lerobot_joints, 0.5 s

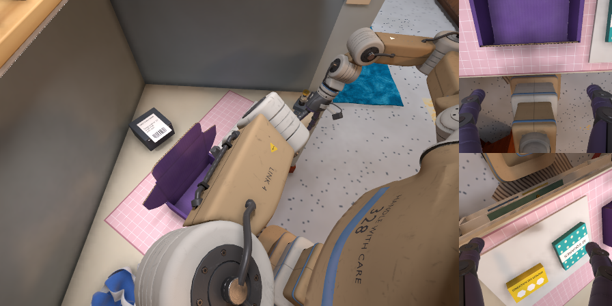R joints 52 81 -53 117 -70 8 59, 326 -366 93, 16 40 -90, 37 82 43, 126, tips 0 -74 146, 0 74 147. L joints 118 -15 -103 79 -75 30 -86, 346 -20 191, 0 0 -100, 0 -100 0, 126, tips 0 75 146, 0 -74 147. Torso joints 507. Base. Camera 256 164 730, 29 -42 -86, -82 -57 0
{"right_j1.pos": 52.5, "right_j2.pos": 80.8, "right_j3.pos": -53.0, "right_j4.pos": 116.9, "right_j5.pos": -70.4, "right_j6.pos": 8.4, "right_j7.pos": 59.0, "right_grip.pos": 100, "right_thumb_x.pos": 0.0, "right_thumb_y.pos": -74.4, "right_thumb_z.pos": 146.1, "right_index_x.pos": 0.0, "right_index_y.pos": 73.7, "right_index_z.pos": 146.7, "left_j1.pos": 118.2, "left_j2.pos": -14.6, "left_j3.pos": -103.4, "left_j4.pos": 78.6, "left_j5.pos": -75.0, "left_j6.pos": 29.7, "left_j7.pos": -86.0, "left_grip.pos": 100, "left_thumb_x.pos": 0.0, "left_thumb_y.pos": 74.6, "left_thumb_z.pos": 146.0, "left_index_x.pos": 0.0, "left_index_y.pos": -74.1, "left_index_z.pos": 146.5, "t1.pos": 507.3, "forward.pos": 0.0, "left.pos": 0.0, "turn_left.pos": 0.0}

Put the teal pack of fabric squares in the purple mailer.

{"right_j1.pos": 81.7, "right_j2.pos": 59.7, "right_j3.pos": -81.3, "right_j4.pos": 119.9, "right_j5.pos": -71.5, "right_j6.pos": -1.7, "right_j7.pos": 68.1, "right_grip.pos": 100, "right_thumb_x.pos": 0.0, "right_thumb_y.pos": -74.4, "right_thumb_z.pos": 146.1, "right_index_x.pos": 0.0, "right_index_y.pos": 73.6, "right_index_z.pos": 146.8, "left_j1.pos": 118.2, "left_j2.pos": -14.7, "left_j3.pos": -103.4, "left_j4.pos": 78.6, "left_j5.pos": -75.0, "left_j6.pos": 29.6, "left_j7.pos": -85.8, "left_grip.pos": 100, "left_thumb_x.pos": 0.0, "left_thumb_y.pos": 74.6, "left_thumb_z.pos": 146.0, "left_index_x.pos": 0.0, "left_index_y.pos": -74.1, "left_index_z.pos": 146.5, "t1.pos": 508.3, "forward.pos": 0.0, "left.pos": 0.0, "turn_left.pos": 0.0}
